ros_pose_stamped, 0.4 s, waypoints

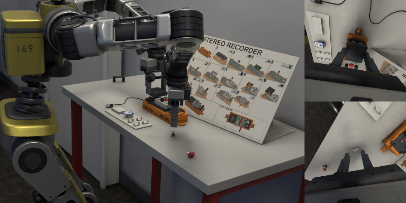R 379 -146 55, 0 0 -100, 38 93 0, 34. L 405 98 80, 1 -6 -100, 97 24 0, 55. Base. Camera -181 -1461 615, 32 89 -33, 94 -33 4
right_pose: {position: {x: 0.3788, y: -0.1459, z: 0.0547}, orientation: {x: -0.193, y: -0.981, z: -0.002, w: 0.002}}
right_gripper: {position: 0.0338}
left_pose: {position: {x: 0.4048, y: 0.0982, z: 0.0799}, orientation: {x: 0.615, y: 0.788, z: -0.018, w: 0.023}}
left_gripper: {position: 0.0548}
base: {forward: 0.0000, left: 0.0000, turn_left: 0.000}

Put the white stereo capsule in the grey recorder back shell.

right_pose: {position: {x: 0.3789, y: -0.1460, z: 0.0546}, orientation: {x: -0.193, y: -0.981, z: -0.002, w: 0.002}}
left_pose: {position: {x: 0.4051, y: 0.0978, z: 0.0686}, orientation: {x: 0.615, y: 0.788, z: -0.017, w: 0.021}}
left_gripper: {position: 0.0465}
base: {forward: -0.0001, left: 0.0000, turn_left: 0.000}
